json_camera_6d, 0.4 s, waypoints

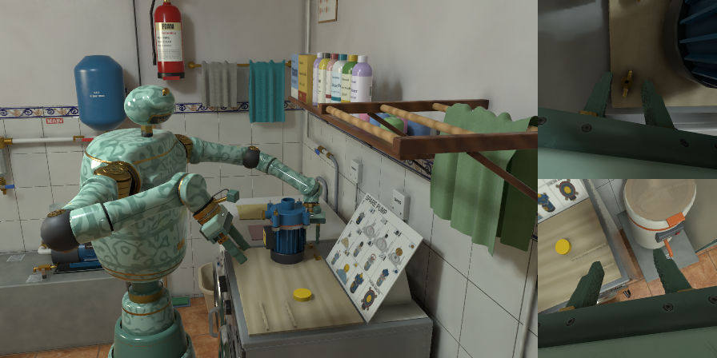R -65 182 1157, 62 76 20, -4 29 -96, 64. L 167 247 1834, 0 100 2, -100 0 4, 38. Base. Camera 797, 0 -96 -28
{"right": {"position": [-0.065, 0.182, 1.157], "rotation": [0.783, -0.586, -0.210, -0.040, 0.290, -0.956], "gripper": 0.064}, "left": {"position": [0.167, 0.247, 1.834], "rotation": [-0.038, 0.024, -0.999, -0.999, -0.004, 0.038], "gripper": 0.038}, "base": [0.000, 0.000, 0.000]}

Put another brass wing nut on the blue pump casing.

{"right": {"position": [-0.065, 0.182, 1.157], "rotation": [0.782, -0.586, -0.210, -0.040, 0.290, -0.956], "gripper": 0.064}, "left": {"position": [0.166, 0.257, 1.833], "rotation": [-0.039, 0.022, -0.999, -0.999, -0.001, 0.039], "gripper": 0.038}, "base": [0.000, 0.000, 0.000]}
